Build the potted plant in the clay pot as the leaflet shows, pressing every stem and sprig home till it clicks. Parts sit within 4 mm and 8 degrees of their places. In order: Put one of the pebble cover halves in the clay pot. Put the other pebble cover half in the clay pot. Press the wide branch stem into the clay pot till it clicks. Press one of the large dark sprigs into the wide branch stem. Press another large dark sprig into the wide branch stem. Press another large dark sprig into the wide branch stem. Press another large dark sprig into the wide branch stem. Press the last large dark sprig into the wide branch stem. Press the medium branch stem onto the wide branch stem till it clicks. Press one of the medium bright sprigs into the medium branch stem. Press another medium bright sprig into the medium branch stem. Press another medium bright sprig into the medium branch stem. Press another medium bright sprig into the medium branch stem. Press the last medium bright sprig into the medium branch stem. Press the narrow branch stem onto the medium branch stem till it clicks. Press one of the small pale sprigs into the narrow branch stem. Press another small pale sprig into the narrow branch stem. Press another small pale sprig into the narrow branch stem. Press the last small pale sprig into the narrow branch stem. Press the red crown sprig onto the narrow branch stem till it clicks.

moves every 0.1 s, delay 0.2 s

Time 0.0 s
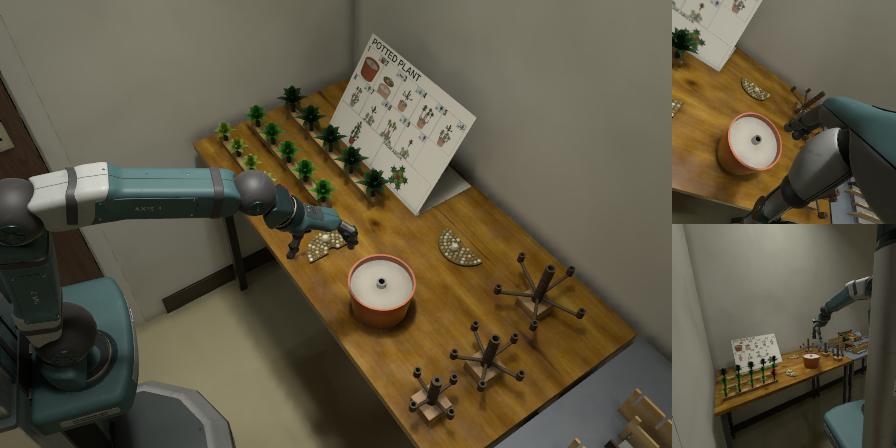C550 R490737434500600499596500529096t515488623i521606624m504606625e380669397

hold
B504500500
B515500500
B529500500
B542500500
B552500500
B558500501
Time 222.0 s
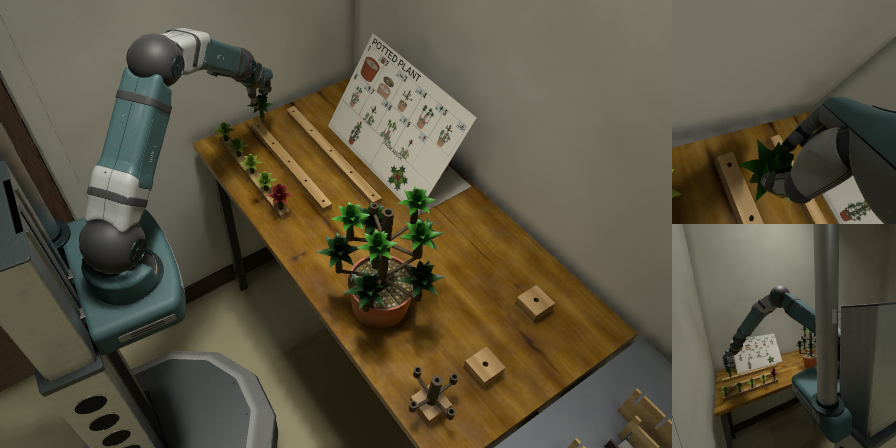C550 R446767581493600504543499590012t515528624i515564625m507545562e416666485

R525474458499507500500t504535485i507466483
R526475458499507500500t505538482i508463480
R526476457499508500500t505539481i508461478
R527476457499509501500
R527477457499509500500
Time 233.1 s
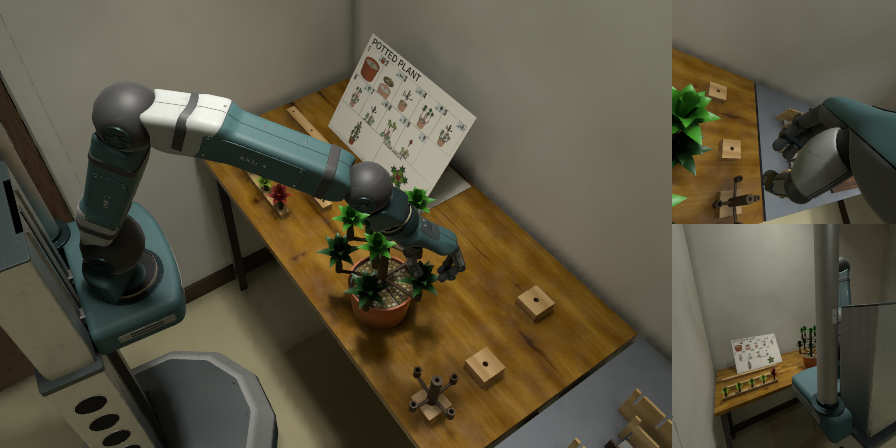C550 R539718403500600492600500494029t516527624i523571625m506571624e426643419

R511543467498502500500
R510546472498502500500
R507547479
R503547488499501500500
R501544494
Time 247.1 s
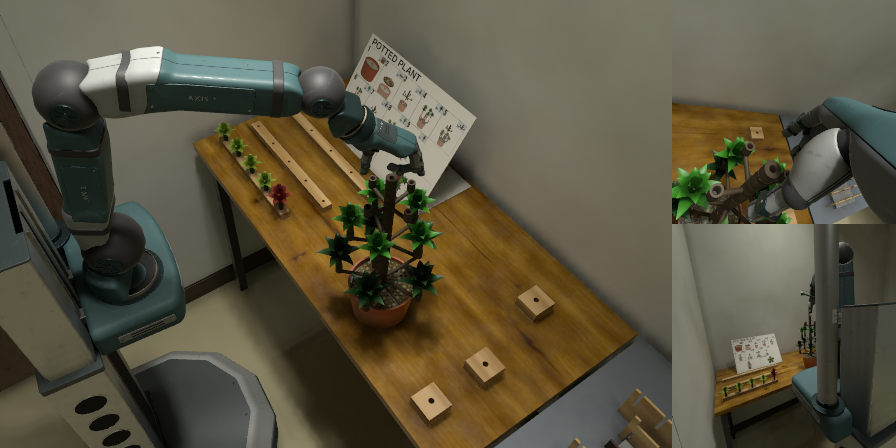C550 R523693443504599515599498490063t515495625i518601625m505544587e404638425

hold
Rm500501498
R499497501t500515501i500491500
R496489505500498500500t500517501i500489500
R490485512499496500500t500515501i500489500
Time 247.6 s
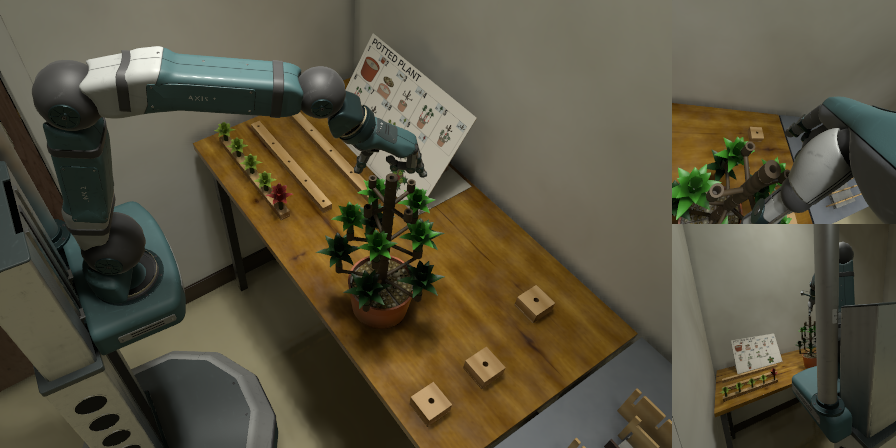C550 R523693443504599515599498490069t515488623i515601625m506544574e404638425

R484491520499494500500t500513500i500490500
R479501527499492500500t500514500i500488500
R474510533498489500500t500506500i500488500
R470517537498487500500t500504500i500496500
R469522539497486500500t500502500i500497500
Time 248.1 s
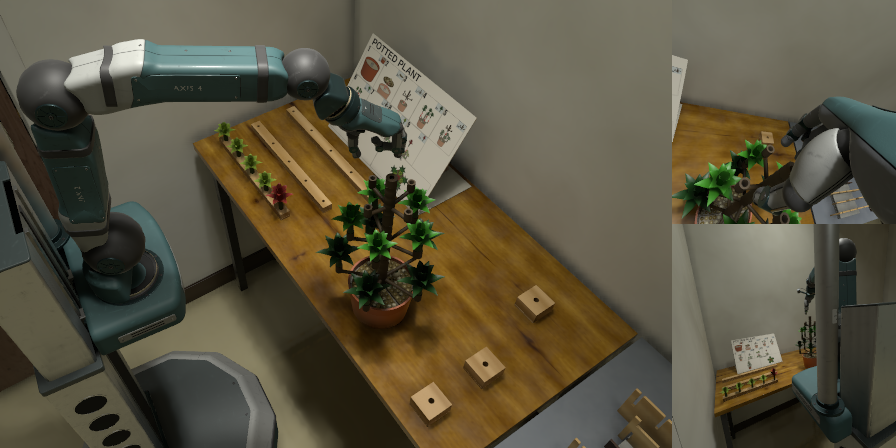C550 R515690452502599514600497501034t515513624i515582626m506544574e399637425

R470525539497485500500i500498500
R470527539497485500500t500499500
R470528539498485500500t500507499i500491499m500500498
R471529538498485500500t500503500i500497500m500500499
R471531538497485500500t500501500i500502500m500500501
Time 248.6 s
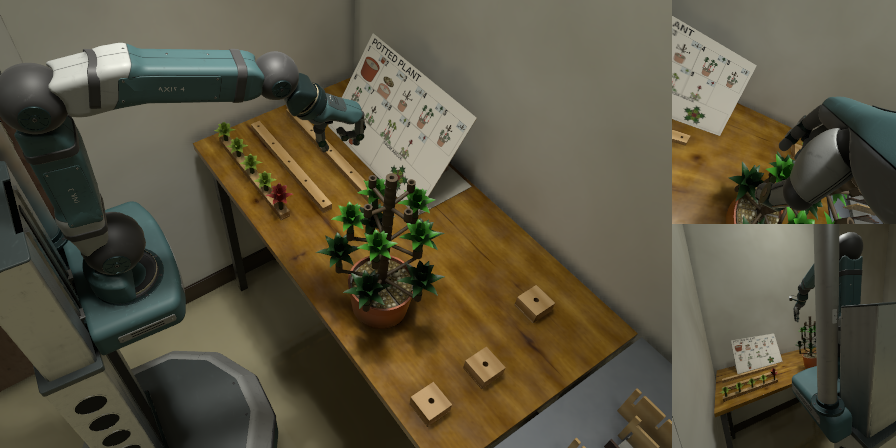C550 R499703471500600508596498528030t515515624i515576626m506544574e391637423

R471532537497485499500i500504500m500500501
R471532536498485499500
R471533536498485499500
R472535536498485499500
R472536535498485499500
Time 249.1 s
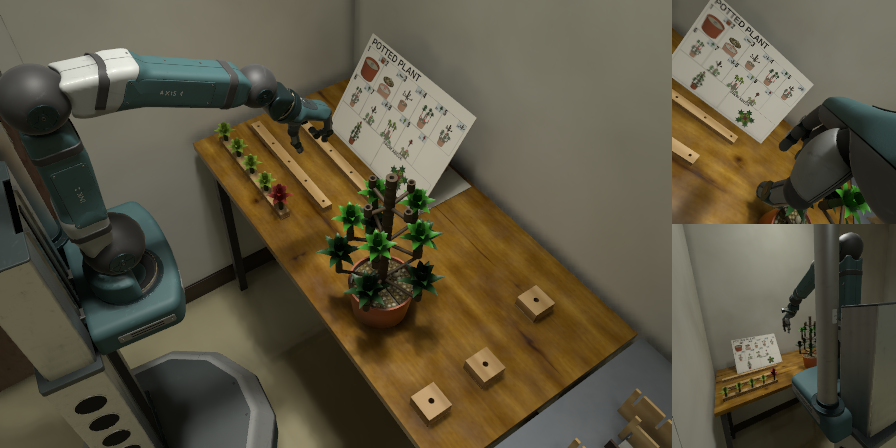C550 R484719489500600503585498553027t515517624i515576625m506544574e392637422

R472536534498486499500
R472537533498486499500
R473538533499486499500
R474539532499487499500
R474539531499488499500
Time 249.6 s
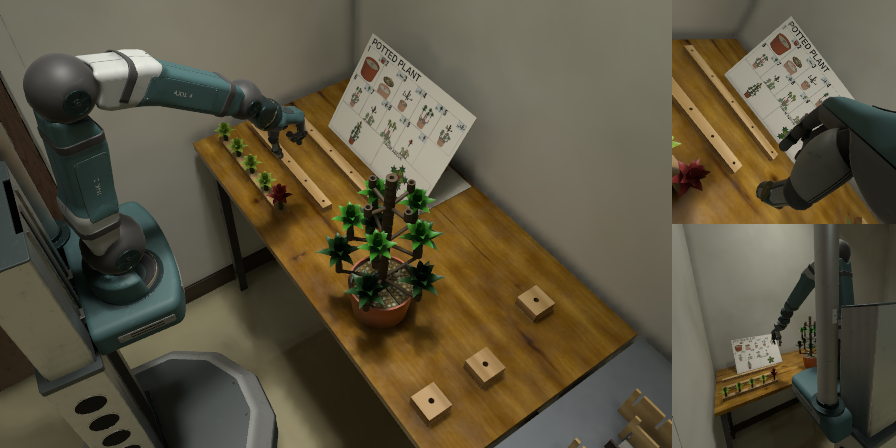C550 R470739506503600498567499574028t515517624i515576625m506544574e400637429

R475540529499489499500
R476541528500490499500
R478541526500491499500
R480539522500492499500
R483534518500493499500
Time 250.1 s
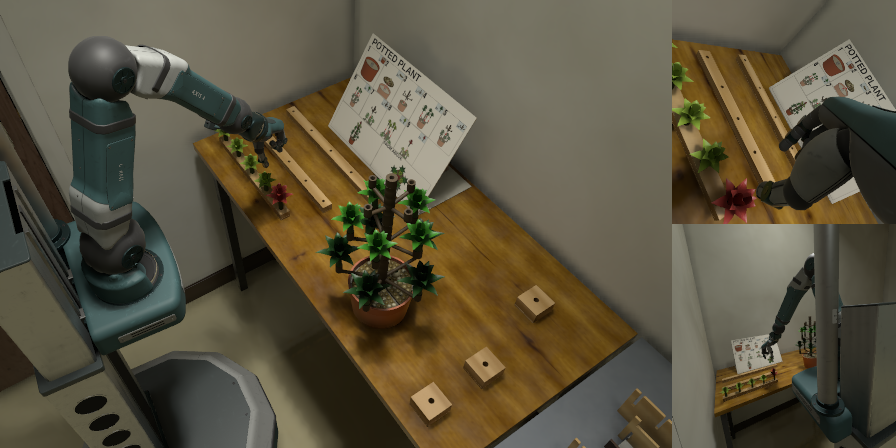C550 R458760520505600497550500587028t515517624i515576625m506544574e410641445

R486529515500495500500
R490524512500496500500
R493517508
R496508504
hold
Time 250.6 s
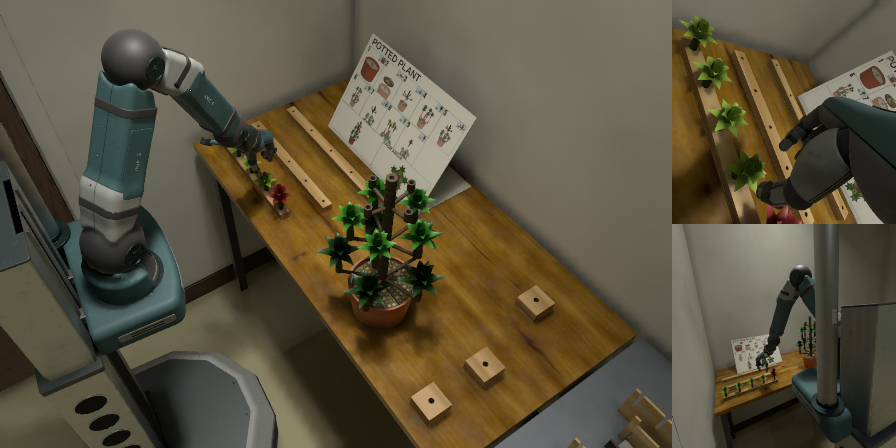C550 R451776528507600496540500591028t515517624i515576625m506544574e416648461

hold
R499506499
R499513499
R499516500500499500500
R500515500
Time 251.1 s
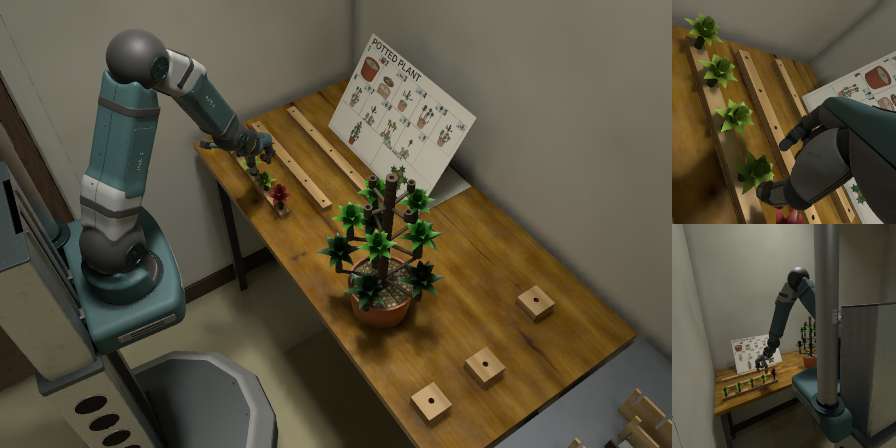C550 R451779529507600497540500592028t515517624i515576625m506544574e417650463

R500512500500500500500
R500510500
R500506500
hold
hold
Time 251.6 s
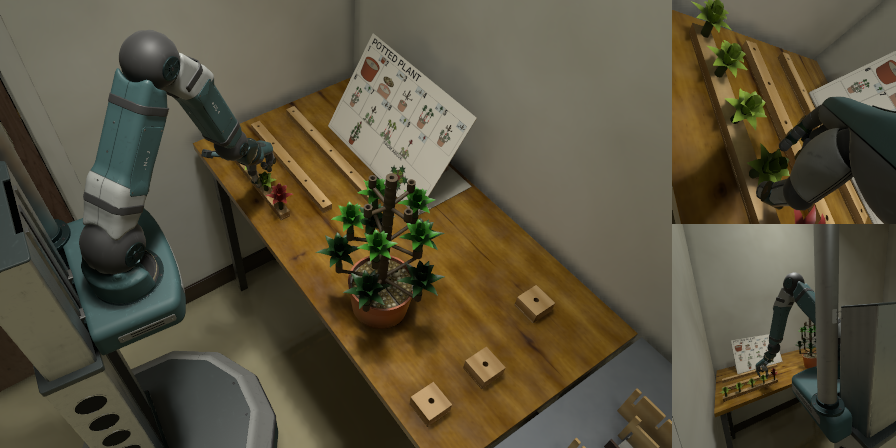C550 R450786529507600497540500592028t515517624i515576625m506544574e420654469

Rt500505500i500496500
hold
Rt500505500i500496500
Rt500504500i500496500
Rt500504500i500496500
Rt500504500i500496500
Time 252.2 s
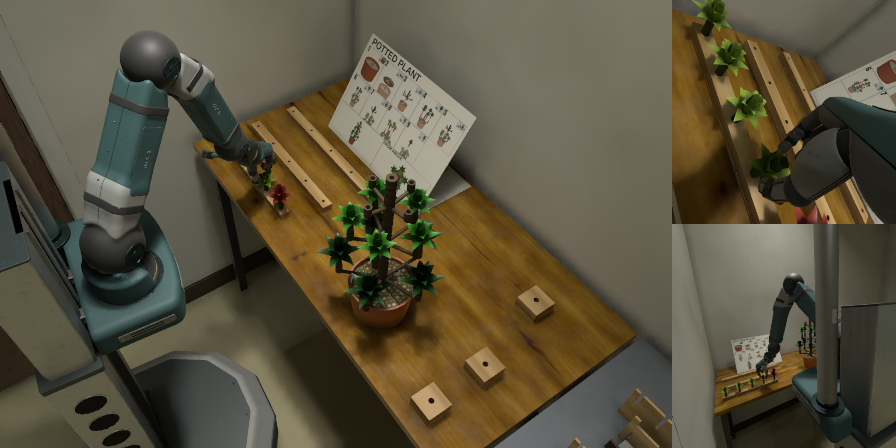C550 R450786529507600497540500592020t515522624i516572625m506544574e420654469

Rt500504500i500496500
Rt500504500i500496500
Rt500504500i500496500
Rt500501500i500498500
Rt501511497i501488497m500500499
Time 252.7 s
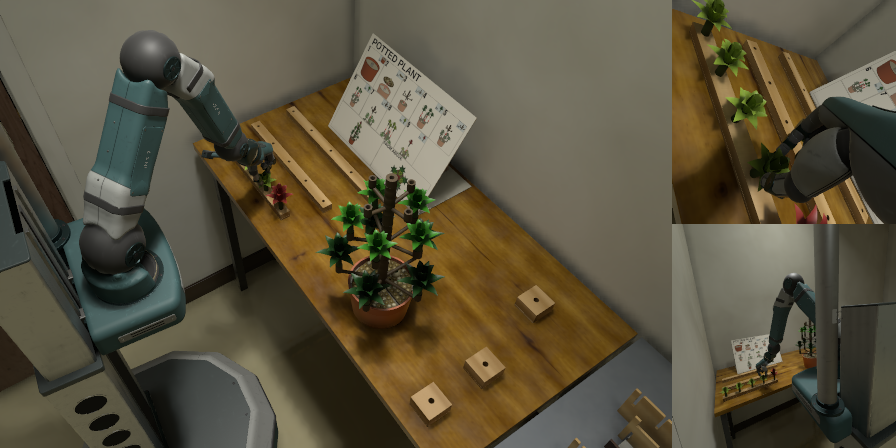C550 R450786529507600497540500592013t515527624i516567625m506544574e420654469

Rt502523492i503478492m500500497
Rt503531487i505470487
Rt503530487i505471486m500500497
Rt504531487i506470486m500500497
Rt502524491i504475490m500500497
